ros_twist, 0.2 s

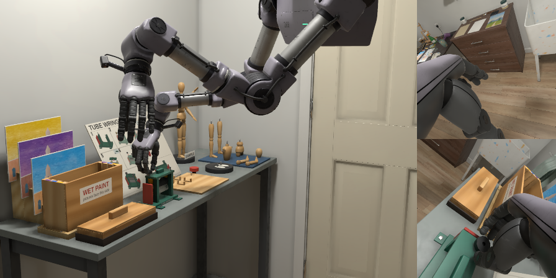R 444 -383 130, 0 -2 -100, 70 72 -1, 28, tips 15 25 124, 22 68 125, 5 68 125, -11 40 66, -27 38 59. L 597 197 373, 12 -2 -99, -13 -99 0, 96, tips 15 12 123, 26 -105 124, 5 -106 125, -16 -106 122, -40 -102 103. Base. Camera 760 1426 601, -28 -94 -20, -96 28 0

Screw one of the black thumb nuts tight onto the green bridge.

right_twist: {linear: {x: -0.004, y: -0.003, z: 0.001}, angular: {x: 0.01, y: 0.01, z: 2.18}}
right_gripper: {position: 0.028}
right_thumb: {thumb_x: 0.000, thumb_y: 0.000, thumb_z: 0.000}
right_index: {index_x: 0.000, index_y: 0.000, index_z: 0.000}
right_middle: {middle_x: 0.000, middle_y: 0.000, middle_z: 0.000}
right_ring: {ring_x: 0.000, ring_y: 0.000, ring_z: 0.000}
right_little: {little_x: 0.000, little_y: 0.000, little_z: 0.000}
left_twist: {linear: {x: 0.000, y: 0.000, z: 0.000}, angular: {x: 0.00, y: 0.00, z: 0.00}}
left_gripper: {position: 0.096}
left_thumb: {thumb_x: 0.000, thumb_y: 0.000, thumb_z: 0.000}
left_index: {index_x: 0.000, index_y: 0.000, index_z: 0.000}
left_middle: {middle_x: 0.000, middle_y: 0.000, middle_z: 0.000}
left_ring: {ring_x: 0.000, ring_y: 0.000, ring_z: 0.000}
left_little: {little_x: 0.000, little_y: 0.000, little_z: 0.000}
cmd_vel: {linear: {x: 0.000, y: 0.000}, angular: {z: 0.00}}
